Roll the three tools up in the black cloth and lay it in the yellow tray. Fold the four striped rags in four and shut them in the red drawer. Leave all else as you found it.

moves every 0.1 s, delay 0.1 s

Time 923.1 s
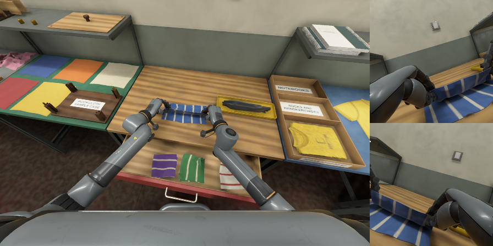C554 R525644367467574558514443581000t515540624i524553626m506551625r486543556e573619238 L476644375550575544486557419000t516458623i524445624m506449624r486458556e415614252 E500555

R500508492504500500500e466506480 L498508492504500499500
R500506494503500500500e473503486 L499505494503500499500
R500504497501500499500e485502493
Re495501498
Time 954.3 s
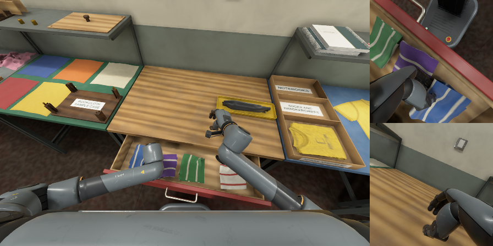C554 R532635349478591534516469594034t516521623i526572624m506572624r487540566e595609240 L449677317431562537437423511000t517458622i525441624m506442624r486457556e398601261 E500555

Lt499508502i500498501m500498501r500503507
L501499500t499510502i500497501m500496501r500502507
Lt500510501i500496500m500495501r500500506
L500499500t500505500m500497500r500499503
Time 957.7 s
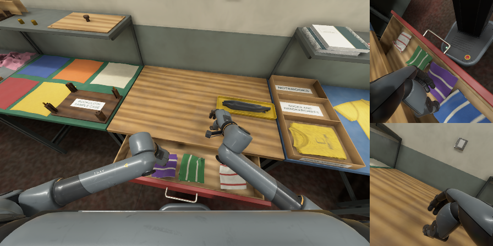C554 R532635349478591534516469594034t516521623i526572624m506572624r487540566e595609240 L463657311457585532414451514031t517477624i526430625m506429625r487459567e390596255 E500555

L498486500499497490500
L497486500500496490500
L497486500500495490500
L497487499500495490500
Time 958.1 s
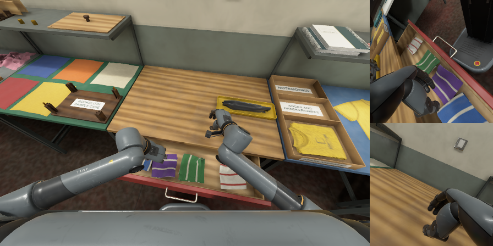C554 R532635349478591534516469594034t516521623i526572624m506572624r487540566e595609240 L463650311469591529407465510031t517477624i526430625m506429625r487459567e385591250 E500555

L497488499500496491500
L497489500500496492500
L498492500500496493500
L498494500501497495500
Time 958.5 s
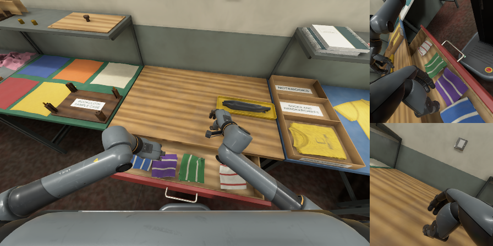C554 R532635349478591534516469594034t516521623i526572624m506572624r487540566e595609240 L462645311480594527402479503032t517477624i526430625m506429625r487459567e381586244 E500555

hold
hold
hold
B499500500
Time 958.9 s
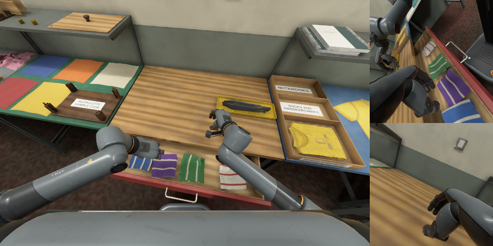C554 R532635349478591534516469594034t516521623i526572624m506572624r487540566e595609240 L461644311484595528401483500031t517477624i526430625m506429625r487459567e380584242 E500555

B491500500
B476500500
B462500500
B452500500
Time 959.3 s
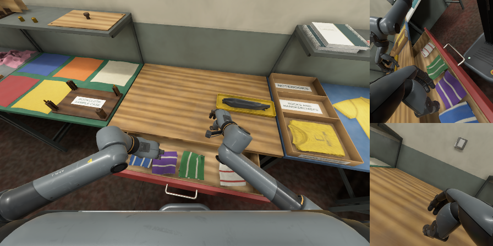C555 R532636348478592533516470594034t516521623i526572624m506572624r487540566e595608240 L461644310484595527401483500031t517477624i526430625m506429625r487459567e380584242 E500555

B448500500
B451500500
B461500500
B475500500
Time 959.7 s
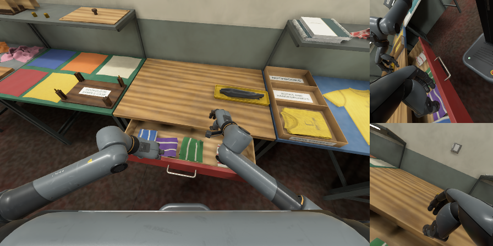C554 R532635349478591534516469594035t516521623i526572624m506572624r487540566e595609243 L461643311484595528401483500031t517477624i526430625m506429625r487459567e380585245 E500555

hold
hold
hold
hold
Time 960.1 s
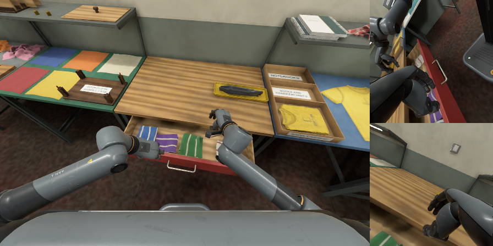C555 R532635349478591534516469594035t516521623i526572624m506572624r487540566e595609239 L461644311484595528401483500032t517477624i526430625m506429625r487459567e380584241 E500555

hold
hold
hold
hold
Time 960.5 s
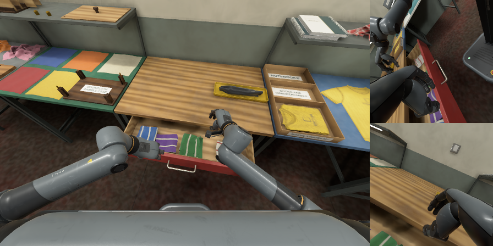C554 R532635349478591534516469594035t516521623i526572624m506572624r487540566e595609240 L461644311484595528401483500032t517477624i526430625m506429625r487459567e380585242 E500555

L501501500500498499500
L502501498499496497500
L503502496498494496500
L504504496498492494500
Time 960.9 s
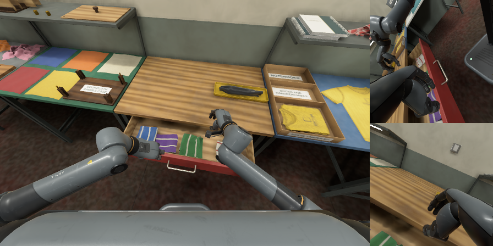C554 R532635349478591534516469594035t516521623i526572624m506572624r487540566e595609240 L462644310485596526401486496032t517477624i526430625m506429625r487459567e380585241 E500555

L505505496499491493500
L506505496499491492500
L506505495499491492500
L505506494499491492500m500501500
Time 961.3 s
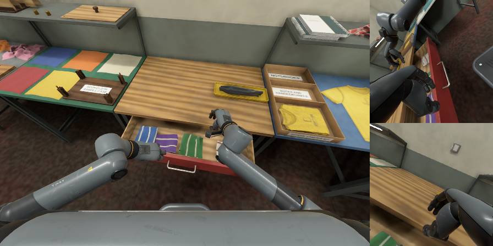C554 R532635349478591534516469594035t516521623i526572624m506572624r487540566e595609240 L465646308493597522402496483032t517477624i526430625m506429625r487459567e382587235 E500555

L505506495499491492500
L505506495500491491500
L505506495501491491500
L506506494501491491500t500499500
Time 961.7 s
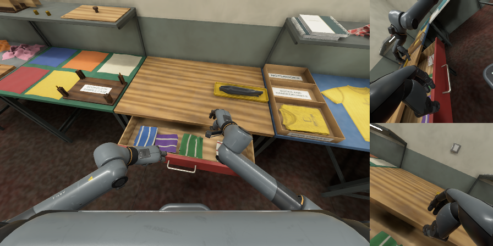C554 R532635349478591534516469594035t516521623i526572624m506572624r487540566e595609240 L467649306502598521405509469031t516477624i526430625m506430625r487459567e384590226 E500555

L506506495501492491500
L505506495501492491500
L505507494501492491500
L506507494502492491500
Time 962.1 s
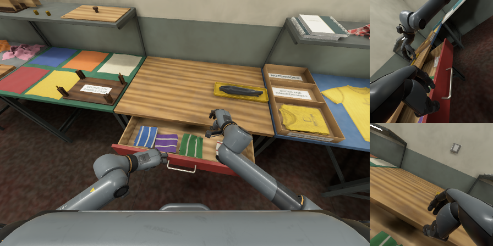C554 R532635349478591534516469594035t516521623i526572624m506572624r487540566e595609240 L470652303513596523412522458030t517476624i526430625m506430625r487459567e389592217 E500555

L506507494503492491500
L505507493503493491500i500501500
L505507493503493490500
L506507493504493490500
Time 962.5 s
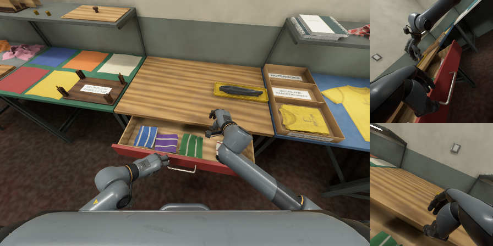C554 R532635349478591534516469594035t516521623i526572624m506572624r487540566e595609240 L473654301524593529421536449030t517476624i526430625m506430625r487459567e394593208 E500555

L506507493504493491500
L506508493504493491500
L507508494505494490500
L506508495506494490500t500499500i500501500m500501500
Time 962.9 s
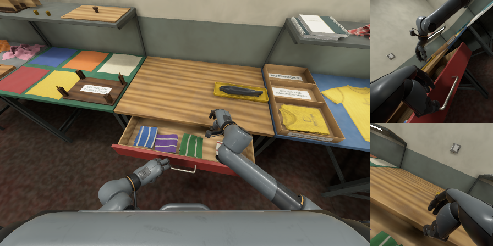C554 R532635349478591534516469594035t516521623i526572624m506572624r487540566e595609240 L476658298533587537434549444030t517476624i526430625m506430625r487459567e398592201 E500555

L506509495506494491500
L507509495506494492500
L507509496507494492500
L507510498507494492500
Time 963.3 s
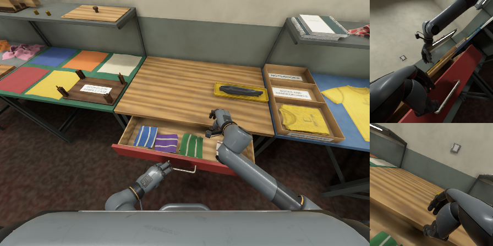C554 R532635349478591534516469594035t516521623i526572624m506572624r487540566e595609240 L479661296540578549446563444028t517475624i525431625m506431625r487459567e399593201 E500555

L506511499507495492500
L506511500508495492500
L507512501509495492500
L508512503508495492500i500501500
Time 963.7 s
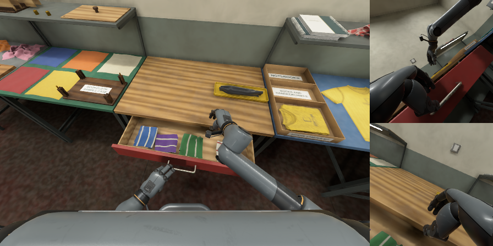C554 R532635349478591534516469594035t516521623i526572624m506572624r487540566e595609240 L482665296545566561460575448028t517475624i525431625m506431625r487459567e400597205 E500555

L508512504508495493500t500499500m500501500
L507511504508495494500
L506509503506497496500
L504506502504498497500
